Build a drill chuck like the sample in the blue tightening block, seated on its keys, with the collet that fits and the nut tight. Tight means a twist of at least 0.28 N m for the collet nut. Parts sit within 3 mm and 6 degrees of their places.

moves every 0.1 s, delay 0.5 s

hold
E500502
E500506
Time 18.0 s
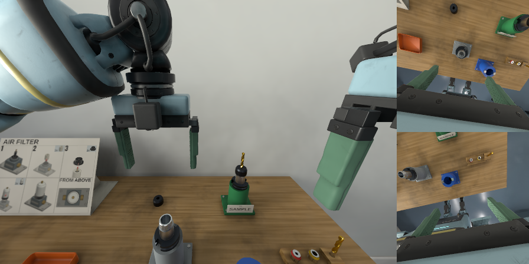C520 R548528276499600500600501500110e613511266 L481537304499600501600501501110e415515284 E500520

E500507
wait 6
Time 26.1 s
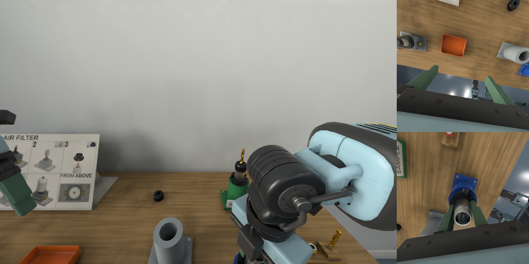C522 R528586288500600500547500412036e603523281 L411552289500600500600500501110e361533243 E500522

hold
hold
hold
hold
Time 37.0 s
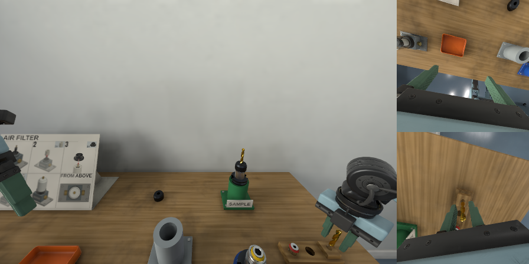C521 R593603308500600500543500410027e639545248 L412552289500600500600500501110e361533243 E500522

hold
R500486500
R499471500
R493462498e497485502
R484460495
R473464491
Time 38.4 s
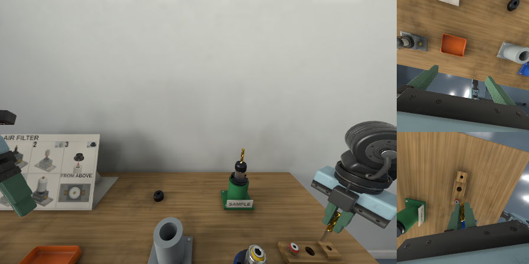C522 R575578302500600501544501410009e633533256 L412552289500600500600500501110e361533243 E500522

R458476488e471475516
R457479487e467476516
R458482487e467478514
R464488488e471483511
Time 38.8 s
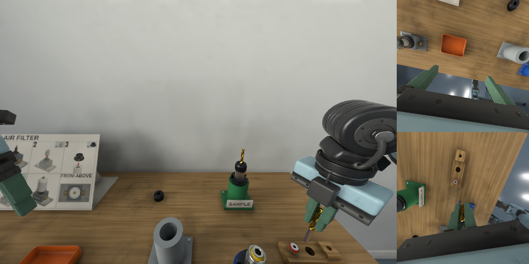C521 R556568297500600501544500410009e623523265 L412552289500600500600500501110e361533243 E500522

R472494491e478488508
R485498496
hold
R500501500
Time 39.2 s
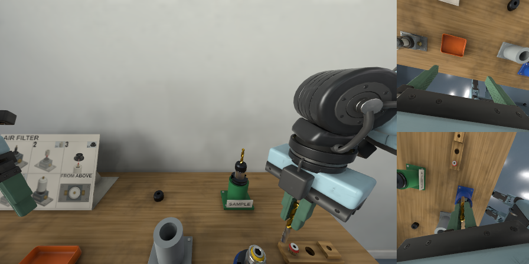C521 R538558291500600501544500410009e609512271 L412552289500600500600500501110e361533243 E500522

hold
hold
R499504499
R499508499
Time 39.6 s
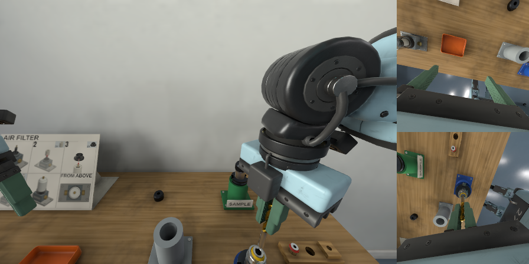C521 R528555288500600501544501410009e603508274 L412552289500600500600500501110e361533243 E500522

R500508499
R500507500
R500507500
R500508500
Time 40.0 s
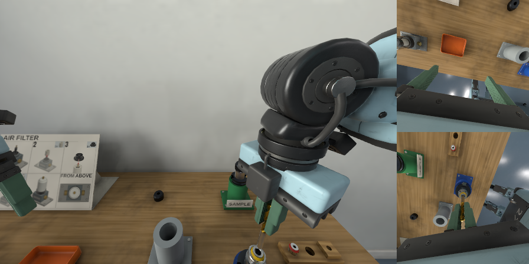C521 R528555288500600501544501410009e602509274 L412552289500600500600500501110e361533243 E500522

R500512500
R500516500
R500517499
R500514499
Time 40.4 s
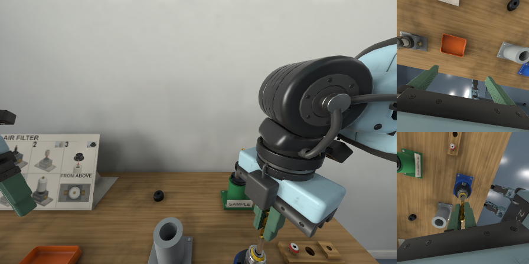C521 R528559288500600501544501410009e603510275 L412552289500600500600500501110e361533243 E500522

R500508499499500501500
hold
hold
R500500499499500500517
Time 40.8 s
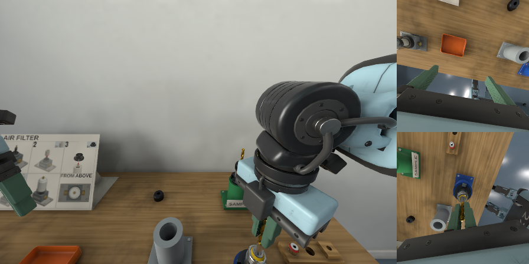C522 R528565288500600501544501410009e603513276 L412552289500600500600500501110e361533243 E500522

hold
hold
hold
hold
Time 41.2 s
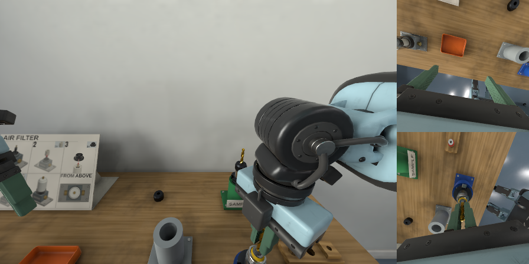C522 R528568288500600501544501410009e603514277 L411552289500600500600500501110e361533243 E500522

hold
hold
R500486500e498491495 L507509511500491501460
R500472501 L515518523501480501460
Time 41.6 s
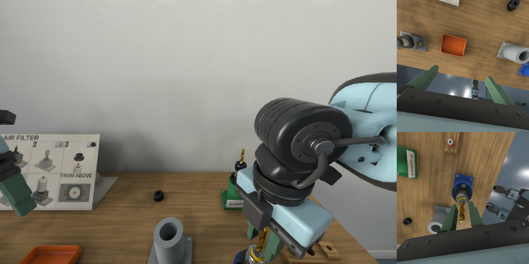C521 R528568287500600500544500410026e603514277 L412552289500600500600500501110e361533243 E500522

R504461502 L521525532500473500460
R510460503500501499500 L523529536500469499500
R525472507 L524531538500468500500e517497528
R540489510 L525531538501468500500e520496529
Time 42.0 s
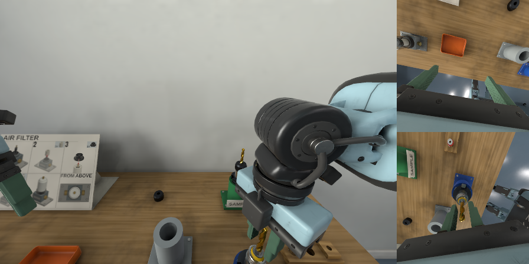C521 R528566287500600500544500410026e603513276 L413553291500600500600500507100e362533245 E500522

R548499511 L526531538501467500500
R550503511e534517479 L526531538501467500500
R548504511 L525531539501467500500
R548504510 L525531538501467500500
